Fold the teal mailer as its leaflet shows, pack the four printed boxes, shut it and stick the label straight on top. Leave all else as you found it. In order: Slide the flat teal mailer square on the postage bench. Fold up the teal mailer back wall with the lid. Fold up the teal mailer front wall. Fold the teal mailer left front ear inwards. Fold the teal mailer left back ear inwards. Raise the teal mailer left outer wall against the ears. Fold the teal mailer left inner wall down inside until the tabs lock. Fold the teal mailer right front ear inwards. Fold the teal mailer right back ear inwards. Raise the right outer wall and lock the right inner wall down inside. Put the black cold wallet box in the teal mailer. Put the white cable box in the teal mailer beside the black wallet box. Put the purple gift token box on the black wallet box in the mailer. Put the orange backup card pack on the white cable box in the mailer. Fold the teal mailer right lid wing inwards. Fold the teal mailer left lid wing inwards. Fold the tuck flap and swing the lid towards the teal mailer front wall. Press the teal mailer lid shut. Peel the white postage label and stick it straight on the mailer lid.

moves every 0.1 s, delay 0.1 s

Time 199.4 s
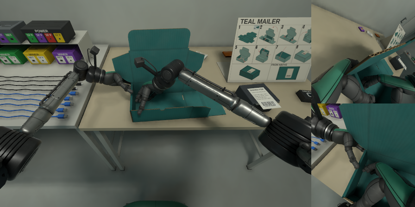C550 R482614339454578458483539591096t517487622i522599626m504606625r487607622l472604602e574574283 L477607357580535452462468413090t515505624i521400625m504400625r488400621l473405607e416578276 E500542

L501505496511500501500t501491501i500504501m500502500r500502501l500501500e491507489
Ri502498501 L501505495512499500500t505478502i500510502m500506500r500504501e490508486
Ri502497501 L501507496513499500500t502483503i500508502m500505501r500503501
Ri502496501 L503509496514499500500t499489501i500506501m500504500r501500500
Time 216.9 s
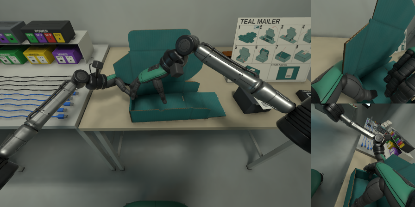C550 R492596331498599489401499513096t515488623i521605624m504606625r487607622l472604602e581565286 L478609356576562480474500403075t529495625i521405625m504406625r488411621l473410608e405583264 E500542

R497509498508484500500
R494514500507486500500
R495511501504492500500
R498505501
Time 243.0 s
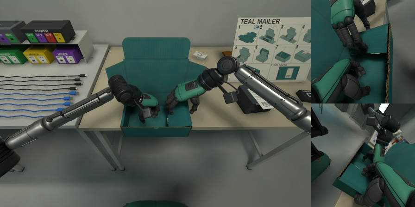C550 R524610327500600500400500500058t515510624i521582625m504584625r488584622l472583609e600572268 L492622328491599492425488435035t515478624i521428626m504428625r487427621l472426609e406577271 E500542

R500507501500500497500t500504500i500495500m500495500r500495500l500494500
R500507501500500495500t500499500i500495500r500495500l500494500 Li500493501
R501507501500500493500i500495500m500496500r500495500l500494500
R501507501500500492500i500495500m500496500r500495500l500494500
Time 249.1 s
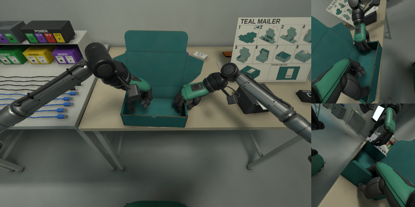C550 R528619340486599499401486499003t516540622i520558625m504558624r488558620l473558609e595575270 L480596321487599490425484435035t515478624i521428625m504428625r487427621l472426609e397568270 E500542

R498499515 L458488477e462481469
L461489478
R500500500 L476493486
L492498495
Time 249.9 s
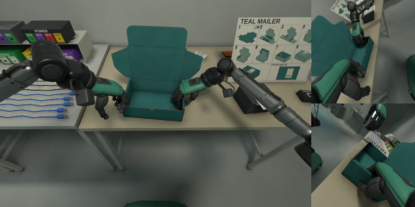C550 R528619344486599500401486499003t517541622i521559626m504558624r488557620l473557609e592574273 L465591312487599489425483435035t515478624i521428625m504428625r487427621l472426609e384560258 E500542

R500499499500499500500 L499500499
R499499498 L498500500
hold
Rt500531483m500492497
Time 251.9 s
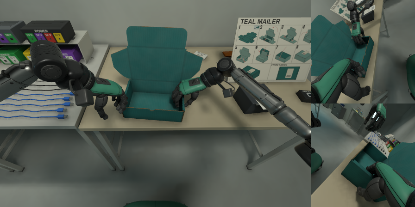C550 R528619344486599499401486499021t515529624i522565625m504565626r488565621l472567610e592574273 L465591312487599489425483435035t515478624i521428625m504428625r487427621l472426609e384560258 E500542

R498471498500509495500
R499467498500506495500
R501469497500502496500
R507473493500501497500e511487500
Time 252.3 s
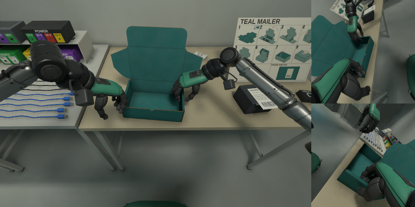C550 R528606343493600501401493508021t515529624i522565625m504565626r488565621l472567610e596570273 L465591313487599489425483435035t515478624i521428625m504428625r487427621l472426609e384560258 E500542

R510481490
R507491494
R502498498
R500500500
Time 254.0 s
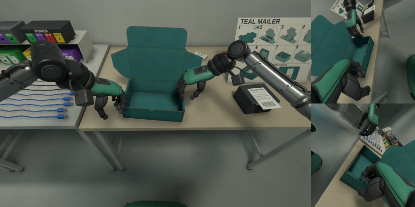C550 R530603340494600501401494509021t515529624i522565625m504565626r488565621l472567610e599568271 L465591312487599489425483435035t515478624i521428625m504428625r487427621l472426609e384560258 E500542

R500508500
R501510500
R502512500499500499500m500502501
R502513500i499499500m500503502
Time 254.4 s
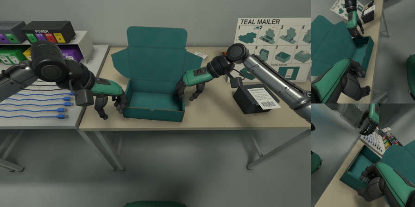C550 R530605341493600502401493509020t515529624i521565625m504562623r488565621l472567610e599569271 L465591313488599489425483435035t515478624i521428625m504428625r487427621l472426609e384560258 E500542

R502514500m500505504
Rm500506505
R502512499
Rm500510507
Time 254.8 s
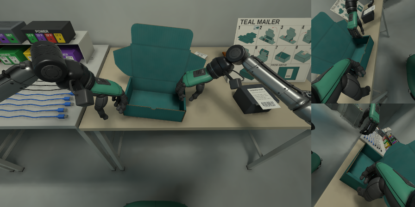C550 R530605341493600502401493509017t515529624i521564625m504558620r488565621l472567610e599569271 L465591313488599489425483435035t515478624i521428625m504428625r487427621l472426609e384560258 E500542

Rm499511507
Rm499513508
R502511499m499514509
R502509499m499516509
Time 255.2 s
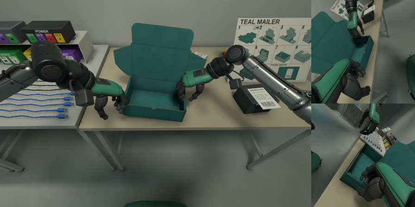C550 R530605341493600502401493509017t515529624i521564625m504558620r488565621l472567610e599569271 L465591313488599489425483435035t515478624i521428625m504428625r487427621l472426609e384560258 E500542

R501507500m499517510
R501506500m499517509
R501505500i501499500
R500503500
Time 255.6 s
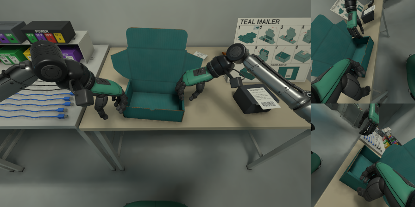C550 R530604341493600502401493509020t515529624i521565625m504563626r488565621l472567610e599569271 L465591313487599489425483435035t515478624i521428625m504428625r487427621l472426609e384560258 E500542

R499501500m499515505
R498499500
R499496499
R499489499m500505500
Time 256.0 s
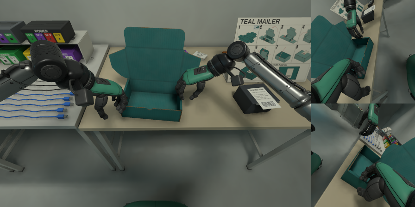C550 R530603341494600501401494509025t515529624i522564626m503574630r488565621l472567610e599568271 L465591312487599489425483435035t515478624i521428625m504428625r487427621l472426609e384560258 E500542

R500481500m500496498
R502473499m501489496
R504470499m501489496
R503480499
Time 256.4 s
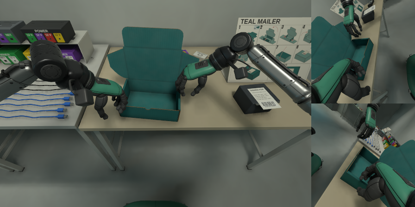C550 R530594340494600500401494509023t515529624i522564626m504570628r488565621l472567610e600565273 L465591312487599489425483435035t515478624i521428625m504428625r487427621l472426609e384560258 E500542

R501493500
hold
hold
R519501488500508500500t500497500i499504500m500502500r500504500l500503500 L478502503
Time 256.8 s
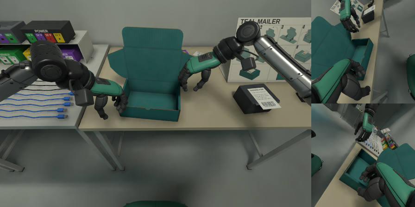C550 R531591340494600500401494509021t515529624i522564626m504565626r488565621l472567610e600565273 L465591312487599489425483435035t515478624i521428625m504428625r487427621l472426609e384560258 E500542

R538502475500515500500t500491500i499509500m500508500r500509500l500509500e540491459 L456504506
R547503468499519500500t500486500i500514500m500513500r500512500l500513500 L446504505501499500500
R547503469499519500500t500483500i500516500m500516500r500513500l500516500 L446504504502498499500
R546503470499519500500t500483500i500517500m500517500r500515500l500516499 L446504505503496497500
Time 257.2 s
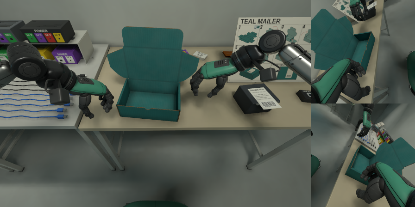C550 R546591331495600501405495531043t515518624i521576626m504576626r488575621l472578610e617558253 L447593315488599490426484435035t515478624i521428625m504428625r487427621l472426609e374550243 E500542

R546503471499519500500t500484500i500516500m500516500r500517500l500514497 L446505505504493495500
R545503471499519500500r500513500 L446505504506491494500
R545503470499518500500 L446505503508489493500
R546503470499518500500e497417457 L445504502509488492500
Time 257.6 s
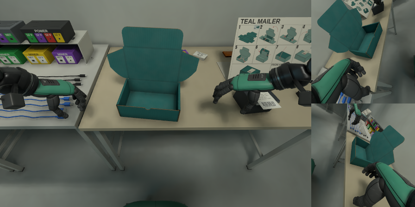C550 R565592318495600502417495555079t515500624i521594626m504594626r488594622l472595607e627530230 L424595317497600496433495426035t515478624i521428625m504428625r487427621l472426609e370528227 E500542

R548502471499520499500 L448504503509488493500
R548502472499520499500 L466502503506492496500
R547503471499519500500 L488501501
R547503471499519500500
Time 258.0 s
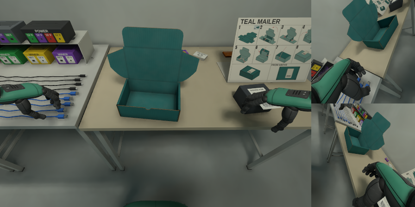C550 R586594306496600503436496577080t515499624i521594626m504594626r488595622l472595607e622508213 L407597318505600507444508418035t515478624i521428625m504428625r487427621l472426609e372519220 E500542

R547503471499519499500
R545503471499518499500
R545503471499518500500
R544503470499518500500
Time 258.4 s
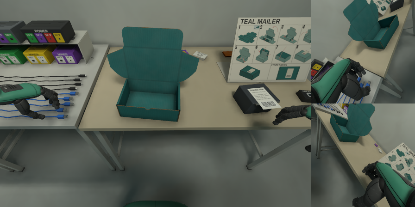C550 R605595293497600503460496591080t515499624i521594626m504594626r488595622l472595607e615503198 L407597318504600507444508418035t515478624i521428625m504428625r487427621l472426609e372519220 E500542

R543503470499519499500
R542503470499519499500
R540504469499519500500
R539504468499518500500
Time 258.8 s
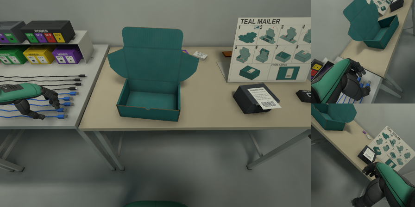C550 R624596280498600503487497599080t515499624i521594626m504594626r488595622l472595607e609502188 L407597318504600507444508418035t515478624i521428625m504428625r487427621l472426609e372519220 E500542

R539504468499518499500e488502482
R538504469499519499500e489504483
R538504469499519500500e491502488
R538504468499518500500e493499493
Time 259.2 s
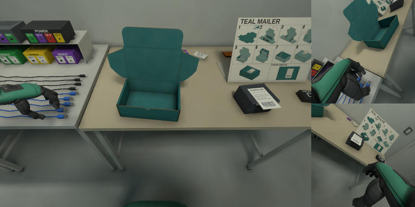C550 R640598266499600503515497599080t515499624i521594626m504594626r488595622l472595607e604504181 L407597318504600506444508418035t515478624i521428625m504428625r487427621l472426609e372519220 E500542

R539504468499519499500
R539504468499519499500
R536504471499517500500
R522502482500511500500
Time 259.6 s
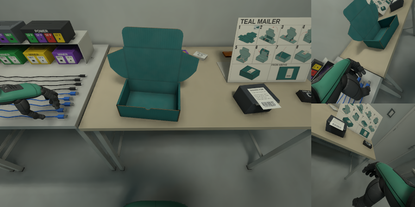C550 R657599252500600502541498591080t515499624i521594626m504594626r488595622l472595607e603503179 L407597318504600507444508418035t515478624i521428625m504428625r487427621l472426609e372519220 E500542

hold
R501499500
hold
R500500500
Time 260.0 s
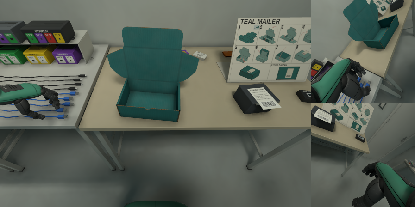C550 R661600250501600502547498588080t515499624i521594626m504594626r488595622l472595607e603503179 L407597318504600507444508418035t515478624i521428625m504428625r487427621l472426609e372519220 E500542

B500500501
B504495505
B511486513
B520476523
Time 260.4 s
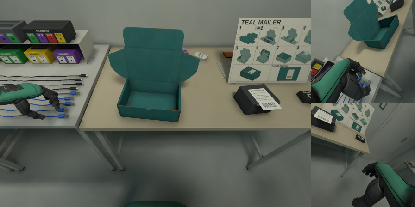C550 R661599250501600503547497588080t515499624i521594626m504594626r488595622l472595607e604504180 L408597318505600507444508418035t515478624i521428625m504428625r487427621l472426609e373519221 E500542

B527468533
B534461540
B538456545
B541453548
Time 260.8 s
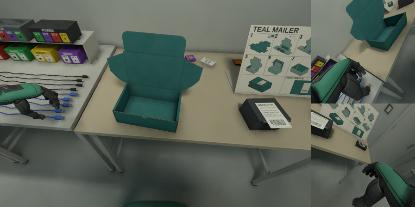C550 R661600250501600502547498588080t515499624i521594626m504594626r488595622l472595607e602503179 L407597318504600507444508418035t515478624i521428625m504428625r487427621l472426609e372519221 E500542

B543452551
B543452551
B541454548
B537458543
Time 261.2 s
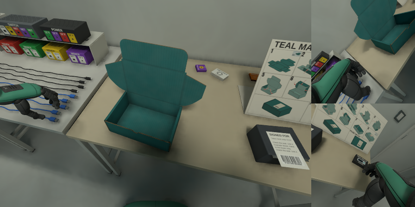C550 R660600249500600502547498588080t515499624i521594626m504594626r488595622l472595607e602503179 L407597318504600506444508418035t515478624i521428625m504428625r487427621l472426609e371519220 E500542

B531464537
B524471529
R497497498 B516480520
B508490511
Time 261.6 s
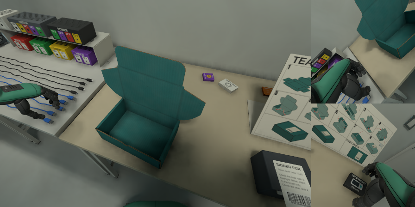C550 R660600249500600502547498588080t515499624i521594626m504594626r488595622l472595607e602503178 L407597318504600506444507418035t515478624i521428625m504428625r487427621l472426609e371519220 E500542

hold
hold
hold
hold
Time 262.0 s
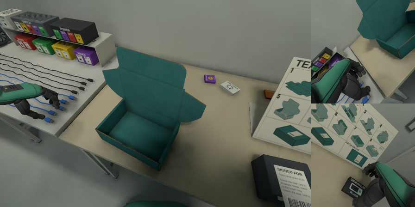C550 R661599250501600502547498588080t515499624i521594626m504594626r488595622l472595607e603503179 L407597318504600507444508418035t515478624i521428625m504428625r487427621l472426609e372519221 E500542

hold
hold
hold
hold
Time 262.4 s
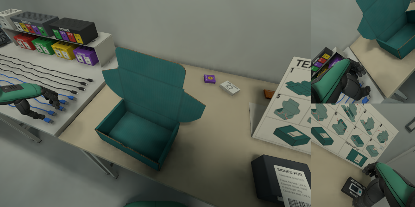C550 R660600249501600502547498588080t515499624i521594626m504594626r488595622l472595607e602503179 L407597318504600506444508418035t515478624i521428625m504428625r487427621l472426609e371519220 E500542

hold
R500502500
R502512501
R503523501
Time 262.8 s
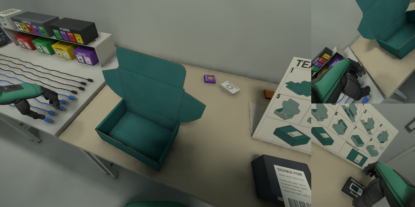C550 R661602250501600502547498588080t515499624i521594626m504594626r488595622l472595607e603504179 L407597318504600506444508418035t515478624i521428625m504428625r487427621l472426609e372519220 E500542

R503529501499501500500
R503527501
R501517501
hold
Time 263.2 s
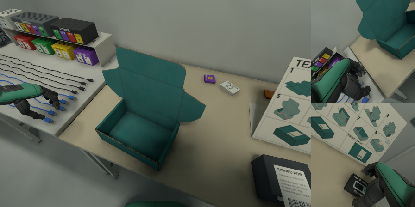C550 R662612250500600501548499588080t515499624i521594626m504594626r488595622l472595607e608510181 L407597318504600506444508418035t515478624i521428625m504428625r487427621l472426609e371519220 E500542

hold
hold
hold
R508505500500496500500
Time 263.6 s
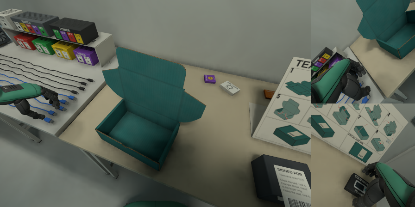C550 R662612250501600501548498588080t515499624i521594626m504594626r488595622l472595607e608510181 L407597318504600507444508418035t515478624i521428625m504428625r487427621l472426609e372519220 E500542

R514510500500493500500
R511513501500494500500
R504515501
R500517500
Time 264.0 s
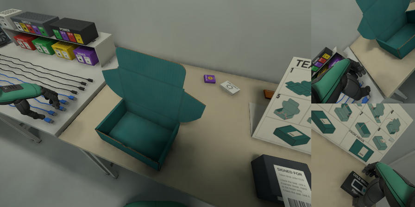C550 R665618250500600501541499591080t515499624i521594626m504594626r488595622l472595607e610519180 L407597318504600507444508418035t515478624i521428625m504428625r487427621l472426609e371519220 E500542

R500516500
R500510500
hold
hold
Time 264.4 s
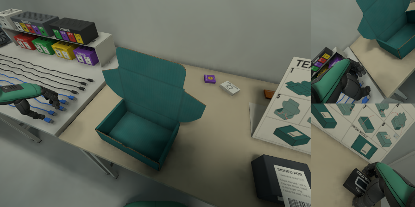C550 R666622250500600501541499591080t515499624i521594626m504594626r488595622l472595607e612522181 L407597318504600507444508418035t515478624i521428625m504428625r487427621l472426609e372519220 E500542

hold
Rt500505500i500496500m500496500r500495500l500497501
hold
Rt500505500i500496500m500496500r500495500
Rt500505500i500496500m500495500r500495500l500494501
Rt500505500i500496500r500495500l500491501
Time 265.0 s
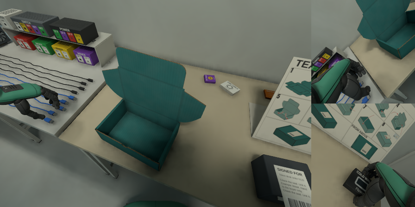C550 R666622250500600501541499591071t515505624i521590626m504590626r488589622l472592608e612522181 L407597318504600506444508418035t515478624i521428625m504428625r487427621l472426609e372519220 E500542

Rt500505500i500496500m500495500r500495500
Rt500505500i500496500m500495500r500495500l500494500
Rt500505500i500496500m500495500r500495500l500494500
Rt500505500i500496500m500494500r500495500l500494500
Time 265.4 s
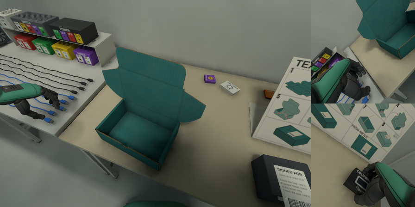C550 R666622250500600501541499591059t515510624i521585626m504584626r488583622l473581609e612522181 L407597318504600506444508418035t515478624i521428625m504428625r487427621l472426609e372519220 E500542

Rt500504500i500496500m500494500r500495500l500494500
Rt500501500i500500499m500499499r500497500l500501500
Rt500506500i500499500l500503500
Rt500512499i500497500m500499499
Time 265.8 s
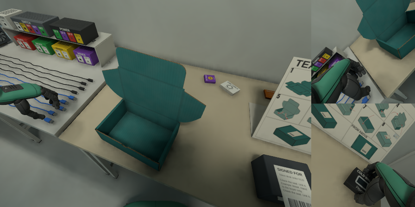C550 R666622250500600501541499591056t515511624i521583625m504581626r488578622l473578609e612522181 L407597318504600506444508418035t515478624i521428625m504428625r487427621l472426609e372519220 E500542

Rt500513499i500495500
R500492500t500512499i500494500m500495500l500499500
R500478500i500493500l500498500
R492472503500496500500e491481495
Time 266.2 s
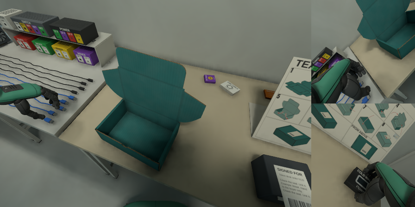C550 R666620250500600501541499591054t516513624i521583626m504581626r488579622l473579609e610519180 L407597318504600506444508418035t515478624i521428625m504428625r487427621l472426609e371519220 E500542

R477476508501488500500e490487493
R468482512501483500500m500496499r500498500e490494491
R465485514500482500500e492497492
R465485515500481500500e493498493
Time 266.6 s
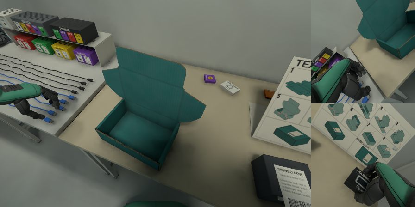C550 R656610254501600502524498597054t516513625i521582626m504580626r488579622l473578609e607515177 L407597318504600506444508418035t515478624i521428625m504428625r487427621l472426609e372519220 E500542

R465485514500481500500e494499494
R465485514500481500500e495499495
R466485513501481500500t499512498r500498499e497499497
R467486513501481501500e499500499
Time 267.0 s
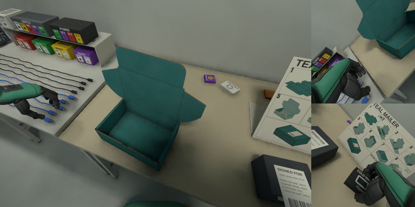C550 R641604260501600501496499600054t516513625i521582626m504580626r487579622l473578609e604514175 L407597318504600507444508418035t515478624i521428625m504428625r487427621l472426609e372519220 E500542

R468486513500481501500e501501500
R469487512500481500500e502502501
R470488512500481500500
R470490512500481501500
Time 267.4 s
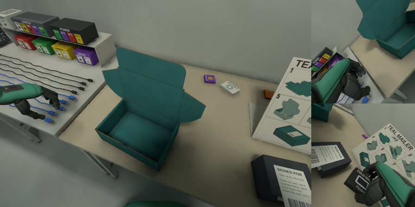C550 R627599265500600502469499595054t515513624i521582626m504580625r487579621l473578609e605515176 L407597318504600507444508418035t515478624i521428625m504428625r487427621l472426609e372519220 E500542

R468490513500481501500
R465490515500482500500
R460491517500481500500
R456492518500481500500
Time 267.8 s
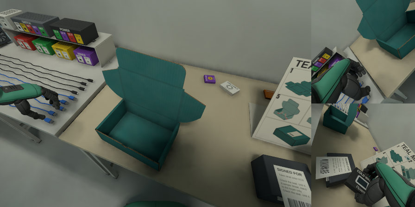C550 R613595271500600501444499583054t515513624i521582626m504580625r487579621l473578609e609516180 L407597318504600506444508418035t515478624i521428625m504428625r487427621l472426609e371519220 E500542

R454492520500481500500
R453492521500482501500
R452493520500482501500
R452493520501481500500
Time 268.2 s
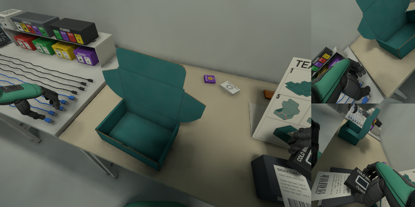C550 R593592280499600500423499564054t515513624i521582626m504580625r487579621l473578609e616517190 L407597318504600506444508418035t515478624i521428625m504428625r487427621l472426609e372519220 E500542

R453492520501481500500
R452493517500481501500
R450495513500482501500
R449498507500482500500
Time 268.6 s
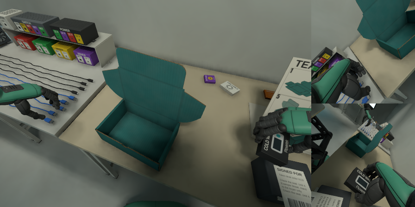C550 R572589288499600500408499539054t515513624i521582626m504580625r487579621l473578609e624523207 L407597318504600506444508418035t515478624i521428625m504428625r487427621l472426609e372519220 E500542

R447499501501481500500
R446501497501481500500
R446502495500482500500
R446502496500484500500
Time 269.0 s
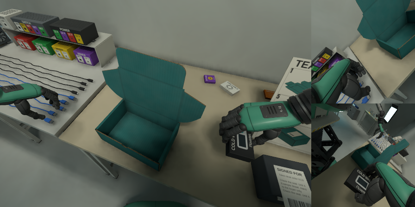C550 R549590288499600500401499513054t515513624i521582626m504580625r487579621l473578609e627533228 L407597318504600507444508418035t515478624i521428625m504428625r487427621l472426609e372519220 E500542

R446503499500487501500
R447505504500494501500
R449506511500504500500
R453507517501512500500
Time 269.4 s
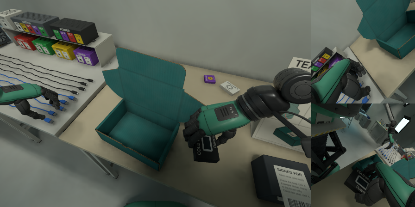C550 R526592289499600499400499499054t515513624i521582626m504580625r487579621l473578609e621546252 L407597318504600506444508418035t515478624i521428625m504428625r487427621l472426609e372519220 E500542

R458508519501517500500
R461509520501519501500e476515534
R462509521501520501500
R462508521501520500500
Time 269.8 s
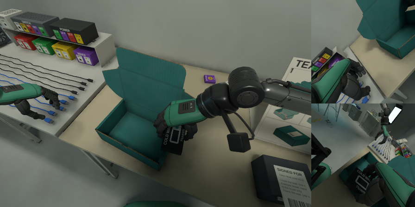C550 R508595297499600500403499523054t515513624i521582626m504580625r487579621l473578609e610554268 L407597318504600506444508418035t515478624i521428625m504428625r487427621l472426609e372519220 E500542

R462508521501520500500
R470507516501515501500
R486504508
R498501502500502500500
